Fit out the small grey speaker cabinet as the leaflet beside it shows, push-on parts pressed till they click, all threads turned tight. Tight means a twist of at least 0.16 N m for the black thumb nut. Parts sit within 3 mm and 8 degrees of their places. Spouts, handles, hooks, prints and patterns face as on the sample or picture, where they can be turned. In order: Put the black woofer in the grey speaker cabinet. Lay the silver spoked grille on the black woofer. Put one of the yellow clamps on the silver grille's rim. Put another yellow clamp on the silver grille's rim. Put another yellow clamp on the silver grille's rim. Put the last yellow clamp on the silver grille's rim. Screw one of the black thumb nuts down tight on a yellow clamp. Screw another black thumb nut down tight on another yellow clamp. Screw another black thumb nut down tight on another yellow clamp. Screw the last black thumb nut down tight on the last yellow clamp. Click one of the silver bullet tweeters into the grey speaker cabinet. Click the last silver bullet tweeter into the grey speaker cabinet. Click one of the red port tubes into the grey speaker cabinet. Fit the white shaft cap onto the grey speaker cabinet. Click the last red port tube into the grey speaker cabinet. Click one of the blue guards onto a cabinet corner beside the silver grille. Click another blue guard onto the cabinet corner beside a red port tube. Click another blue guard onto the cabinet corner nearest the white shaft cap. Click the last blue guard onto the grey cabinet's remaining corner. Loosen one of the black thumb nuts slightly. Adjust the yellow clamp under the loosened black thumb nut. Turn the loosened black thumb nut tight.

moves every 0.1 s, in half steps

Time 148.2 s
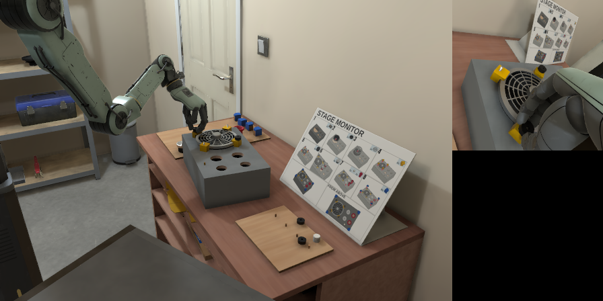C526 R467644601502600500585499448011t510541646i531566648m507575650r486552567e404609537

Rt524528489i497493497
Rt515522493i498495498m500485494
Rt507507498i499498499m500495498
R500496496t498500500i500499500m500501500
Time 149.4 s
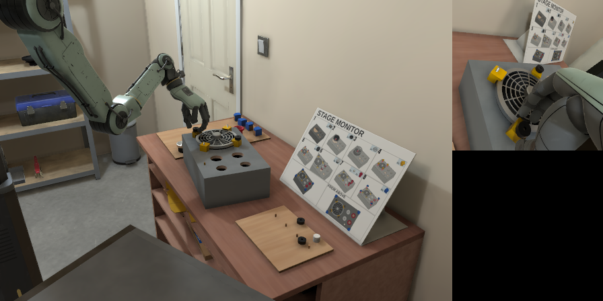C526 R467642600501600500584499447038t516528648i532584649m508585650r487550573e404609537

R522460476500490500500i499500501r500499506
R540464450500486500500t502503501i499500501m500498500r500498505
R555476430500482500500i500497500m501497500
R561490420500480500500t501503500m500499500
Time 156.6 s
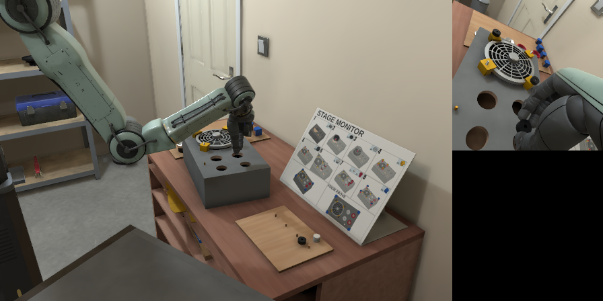C526 R503637542501600499506501600017t520539648i531575649m508574649r487551567e428612498

R429478569501464503500
R428480571502464501500
R424484573502464501500
R426492572501466503500
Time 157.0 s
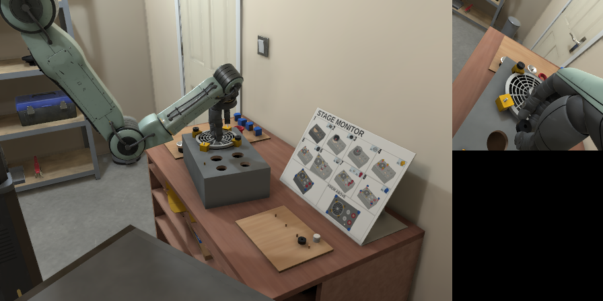C526 R487633557501600499480501598017t520539648i530575649m508574649r487551567e425612504

R430506568501470503500
R439518561501474503500
R463528538502482501500
R483530516502490501500
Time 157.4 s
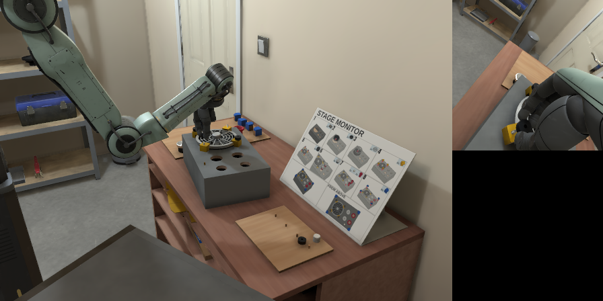C526 R477638568501600499464501593017t520539648i530575649m508574649r487551567e421613508

R496520502
R500506500502498501500
hold
hold
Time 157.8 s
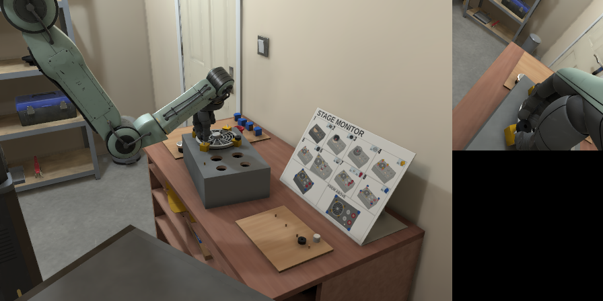C526 R476639568500600500462500593017t520539648i531575649m508574649r487551567e420614508

R500502500
R501508498501502503500
R501510498
R500510500
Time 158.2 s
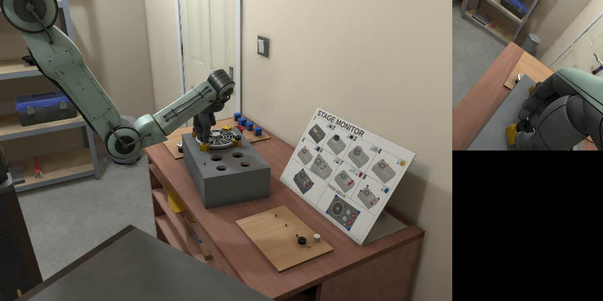C526 R476641568499600500463499593017t520539648i530575649m508574649r487551567e420614508

R500510500
R500510500
R500510500
R500510500
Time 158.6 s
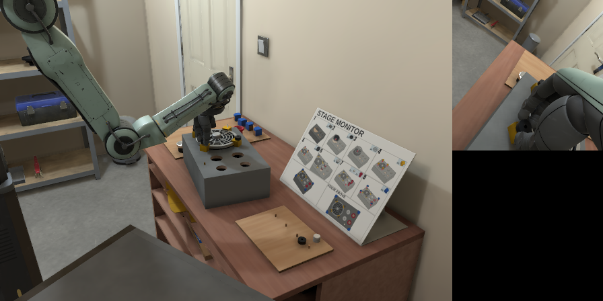C526 R477643568499600500463500593017t520539648i530575649m508574649r487551567e420614507

R500508500t501505499i500497500m499499500
Rt501507499m499498500
Rt501508498i499496499
Rt501509497i499495498m500497499
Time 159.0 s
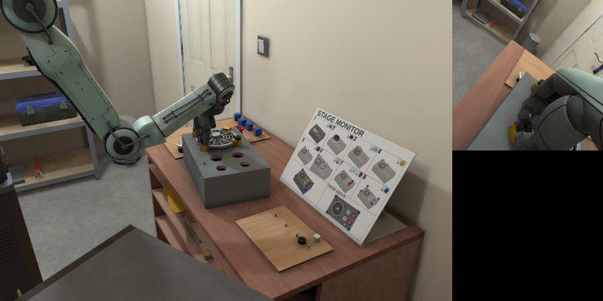C526 R476643568499600500463499593016t520539648i531575650m507574649r487551567e419614507

R502500501
hold
Rt501508498
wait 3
R499500502t500506499i500497500m500498500
Rt500501500i500499500m500499500
R500500500t500500499i500501500m500501500
Rt500500499
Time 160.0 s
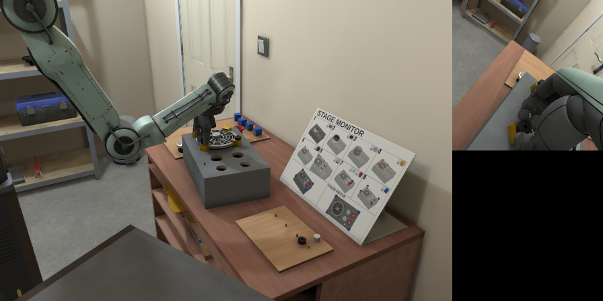C526 R477643568499600500463500593019t520537648i531576650m508574649r487551567e419614507

Rt500499500i500501500m500501500
Ri500501500m500502500
Rt500496500i500504500m500504500
R501500503t500495500i500505500m500507500r500498504
R506500518t500495501r500497507
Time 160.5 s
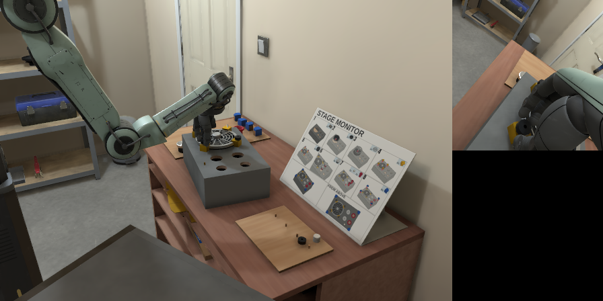C526 R477643569499600500463500593029t520533648i531581650m508580649r487550570e420614508

R507500530499498497500i500502500r500497508
R492500514t500498500i500501500r500499507
R472500492t499500500i500501500r500500505
R460500496
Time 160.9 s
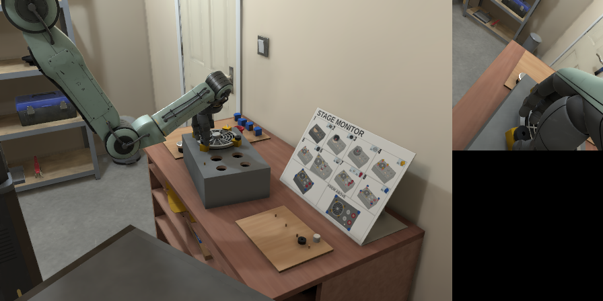C526 R474643570500600500463500593037t518526649i531582650m508582649r487548578e419614508

R458500512t502504500
R471500532r500500501
R492500544t501507499
R515500540t499506499
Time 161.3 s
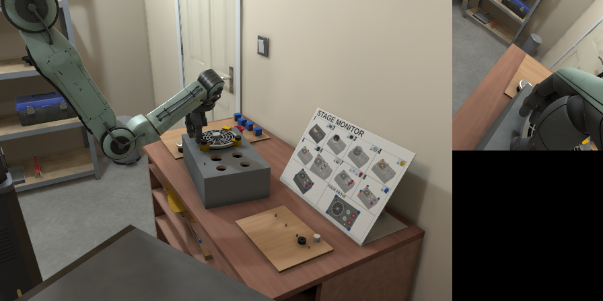C526 R469643577500600499463501593033t522531649i531582650m508582649r487548580e416615509

R534500528t497504499
R541502506t497501500
R539500486
R526498469t498497500
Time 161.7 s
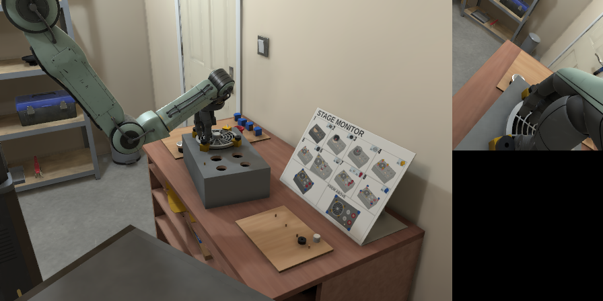C526 R478643578500600500462500593029t519535648i531582650m508582649r487548580e422612512

R508500460t499496500
R486502461t500495501
R469500469t502496501
R460500489t505498501
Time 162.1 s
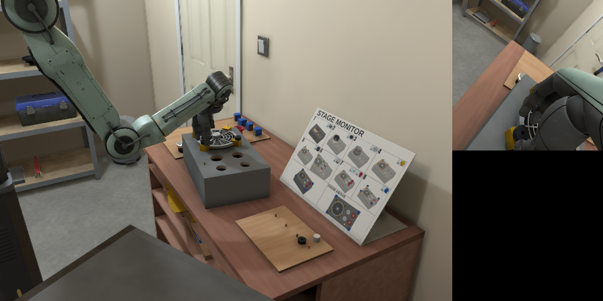C526 R474643570500600500463500593036t516527649i531582650m508582649r487548580e419614508

R458502512t505500500
R470502531t504502500
R487500541t502504500
R508500540t500505499
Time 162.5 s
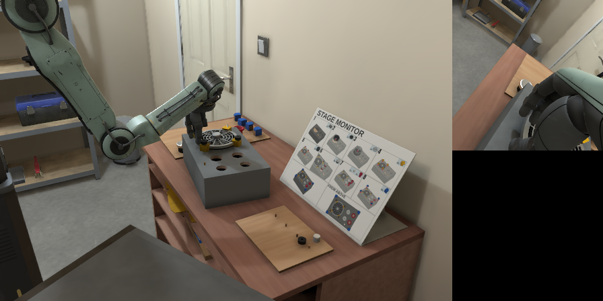C526 R469643576500600499463501593036t524528649i531582650m508582649r487548580e415615509

R530500532t497505499
R541500513t495502499
R542500493t495499500
R531500472t496497501
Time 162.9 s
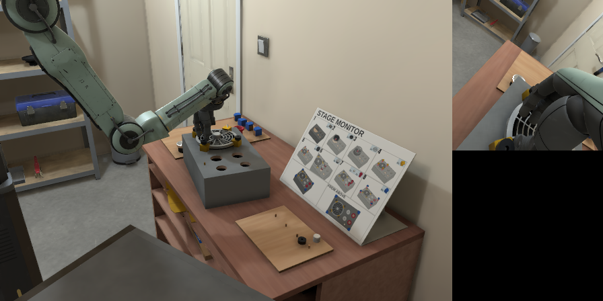C526 R477643578500600500463500593029t519534648i531582650m508582649r487548580e421612512

R515500460t497495501
R493500458t499495501
R473500467t501496501
R462500486t503498501
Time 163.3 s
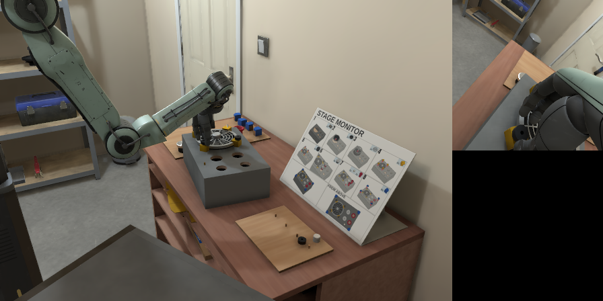C526 R475643570500600500463500593036t516527649i531582650m508582649r487548580e419614508

R459502505t504500500
R468502525t504502500
R483500539t502504499
R504500543t501505499
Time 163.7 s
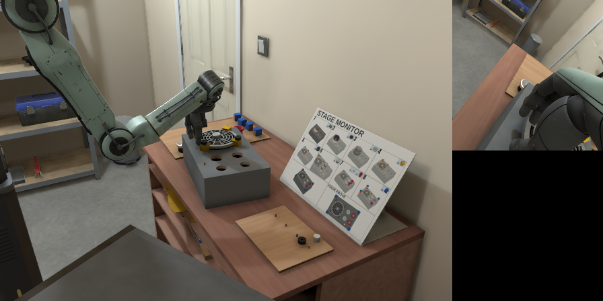C526 R469644576500600499463501593036t523527649i531582650m508582649r487548580e415615509

R526500537t498505499
R541500518
R544500497t495500500
R536500475
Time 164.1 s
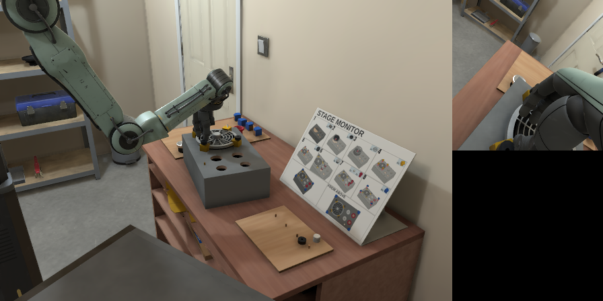C526 R477643579500600500462500593029t519534648i531582650m508582649r487548580e421612512

R523500463t497496501
R514500466t499495501
R508498479t500495501
R499498483t501497500
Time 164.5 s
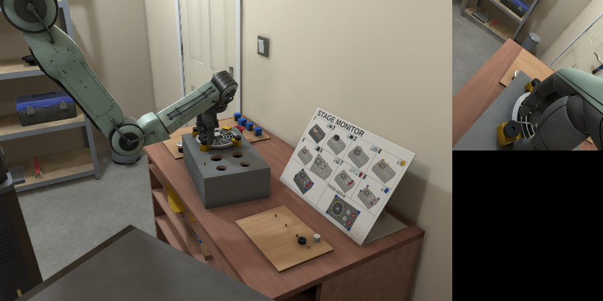C526 R479643572500600500463500593034t518529649i531582650m508582649r487548580e422612510

R488500481t502500500
R485504479
R485504482
R492504490
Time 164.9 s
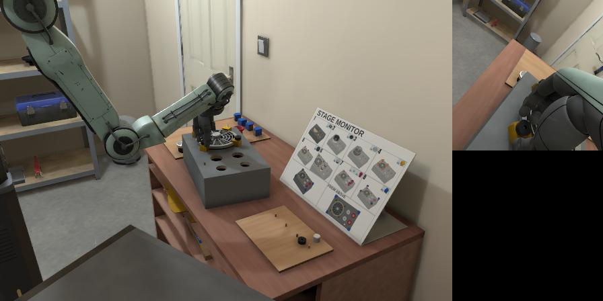C526 R476644568500600500462500593034t519529649i531582650m508582649r487548580e419614508

hold
hold
hold
hold
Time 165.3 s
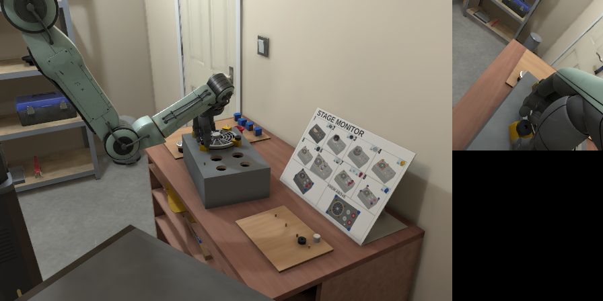C526 R476644568500600500462500593034t519529649i531582650m508582649r487548580e419614507

R507496516
R511492528
R494494513500502500500
R472500492
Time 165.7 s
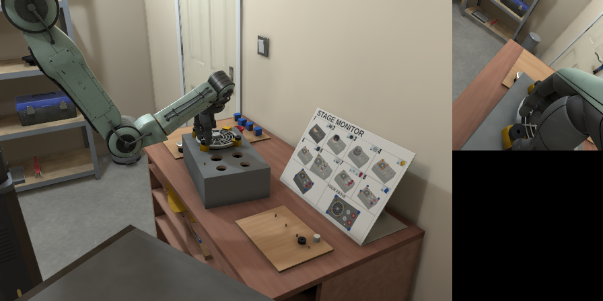C526 R476643571500600500463500593036t518528649i531582650m508582649r487548580e420613509

R458500495
R457500513
R471500532t502506499
R493500542t501506499
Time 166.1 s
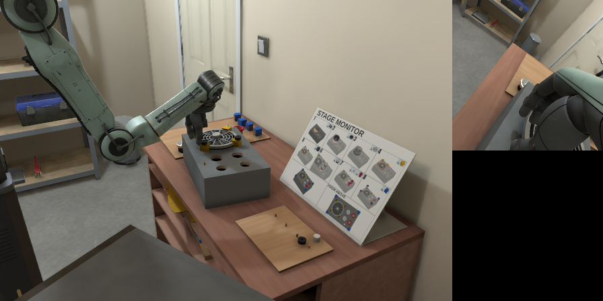C526 R469643575500600500463500593035t521528649i531582650m508582649r487548580e415615508

R515502540t499506499
R534500528
R542500505t497500500
R539498486t497498500
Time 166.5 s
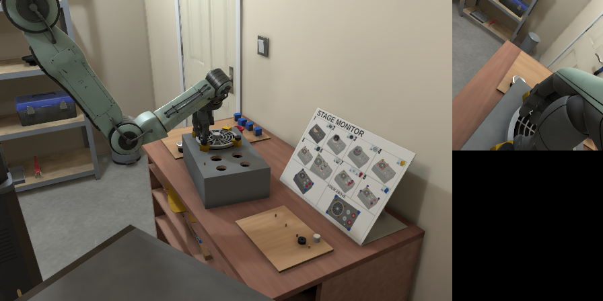C526 R476643579500600500463500593029t520534648i531582650m508582649r487548580e420613512

R523498470
R506500459t499496500
R486502461
R473502467t503496501
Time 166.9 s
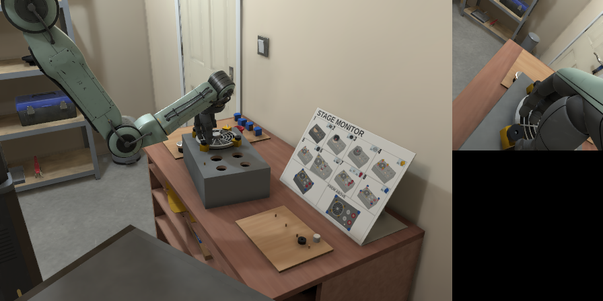C526 R477643571500600500463500593034t516529648i531582650m508582649r487548580e420613509

R484504476
R502504485t504499501
R510502492t501501500
hold
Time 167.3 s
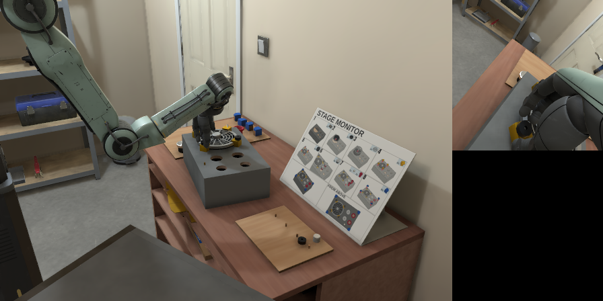C526 R476644568500600500463500593035t520529649i531582650m508582649r487548580e419614507

hold
hold
hold
hold
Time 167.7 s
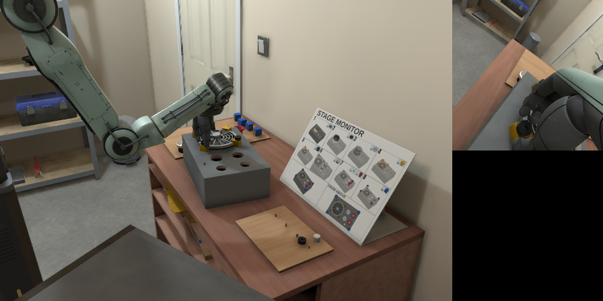C526 R476644568500600500463500593034t520529649i531582650m508582649r487548580e419614507

R507498519
R511496532500498500500
R493498515
R472500492
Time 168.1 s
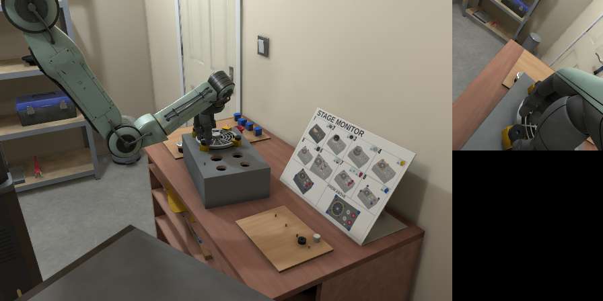C526 R476643571500600500462500593037t517527649i531582650m508582649r487548580e420613509

R459500494
R456500506t503505500
R469500509
R487498502t501506499
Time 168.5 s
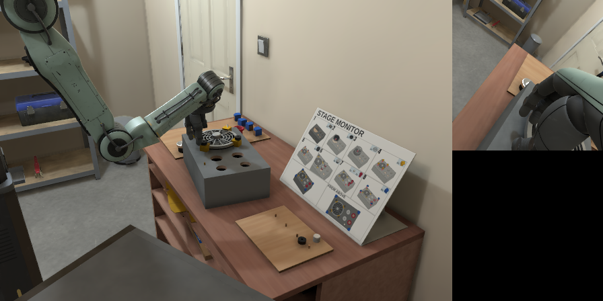C526 R469643572500600500463500593033t520530649i531582650m508582649r487548580e414616507

R507500488t500501499
R525500478502500501500t500499500
R535502482
R536506491
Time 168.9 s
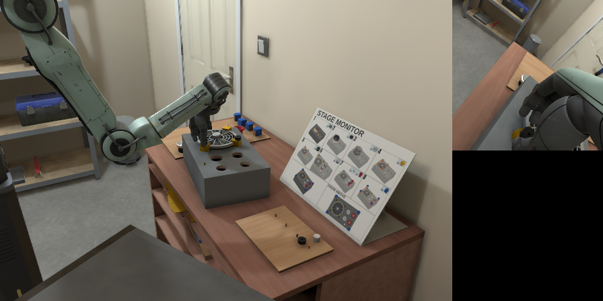C526 R474643568500600501462499593034t520530649i531582650m508582649r487548580e417615507

R523504500
hold
hold
hold
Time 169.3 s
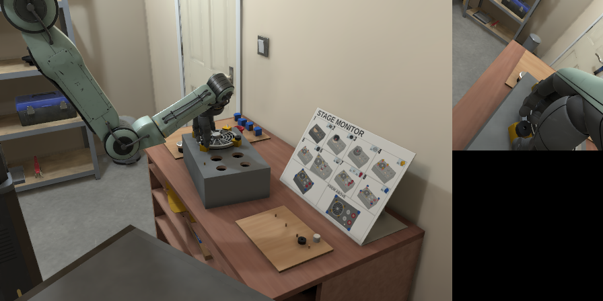C526 R476644568500600500462500593034t520530649i531582650m508582649r487548580e419614507

hold
hold
Rt500503500i500497500m500498500
R501500498t500505500i500495500m500496500
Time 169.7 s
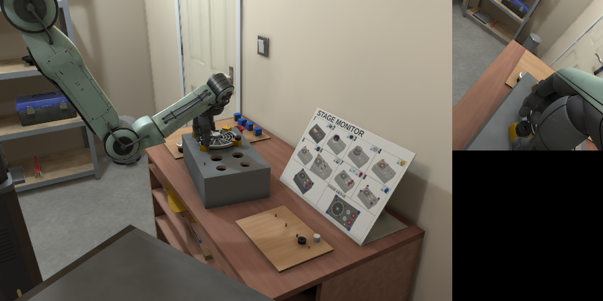C526 R476644568500600500463500593031t520531649i531581650m508581649r487548580e419614507

R499500497
Rt499504500i500495500m500496500
Rt499504500i500495500m500496500
Rt500504500i500495500m500496500
